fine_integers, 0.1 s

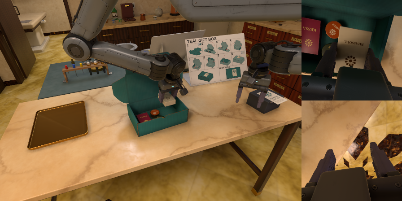R 151 -168 959, 0 0 -100, -38 -92 0, 70. L 218 173 919, 27 15 -95, 47 -88 -1, 54. Base. Camera -505 144 1402, 82 12 -57, 12 -99 -4
15115,-16793,95878,-30808,6120,21,6983,21755,17267,91902,-29356,-7334,-4612,5429,0,0,0

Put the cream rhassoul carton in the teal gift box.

15051,-16698,95867,-30784,6116,33,6983,22530,16045,88301,-29409,-7305,-4678,5071,0,2,4
